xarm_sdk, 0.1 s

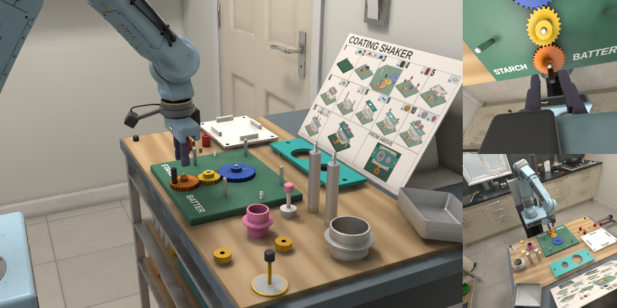R 502 84 954, 0 1 -100, -1 -100 -1, 28. Camera 201 -891 1367, 36 85 -38, 92 -40 -2
arm.set_servo_cartesian([502.1, 83.7, 953.8, -179.7, -0.2, -0.4])
arm.set_gripper_position(327)

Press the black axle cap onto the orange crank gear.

arm.set_servo_cartesian([500.0, 120.0, 968.1, -179.7, -0.1, -0.3])
